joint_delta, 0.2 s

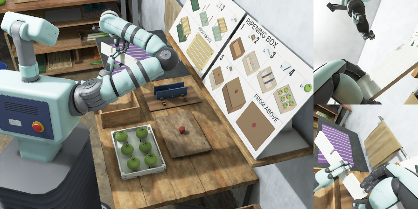R joints 99 83 -53 129 130 -123 128, 415 -225 380, -2 5 -100, 96 -29 -3, 24, tips 13 21 104, 18 57 105, 3 58 105. L joints 60 2 -65 74 -77 -68 149, 514 -198 288, 81 -58 12, 6 -13 -99, 37, tips 12 -9 105, 17 -61 105, 3 -56 105. Torso joints 248. Base. Camera -846 -709 1149, 75 19 -63, 24 -97 0

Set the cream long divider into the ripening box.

R541481465506497500504499t500500500i500500500m500499500 L499499499498499500502485t500490500i500508499m500504499 T501 B500500500
